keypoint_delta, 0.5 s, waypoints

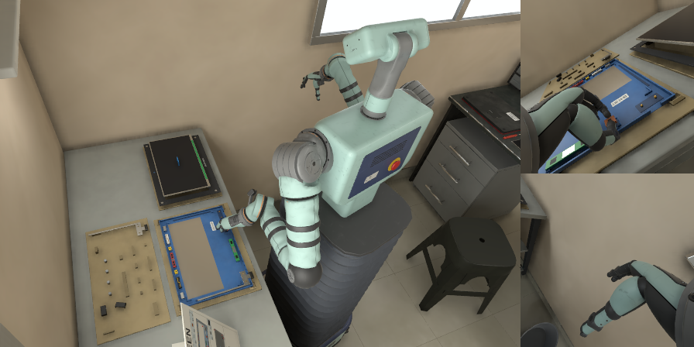R 296 944 1352, 0 100 0, -59 0 81, 81, tips 13 -10 103, 18 89 104, 3 90 105. L -16 1162 797, -12 95 28, 92 0 38, 2, tips 15 -27 91, 16 -48 92, 5 -37 55. Base. Camera 2005, 7 73 68, 100 -9 0

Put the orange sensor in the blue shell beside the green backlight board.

R500500500 L498501500496501498505501502t500496498i501504498m500500500 B500500500
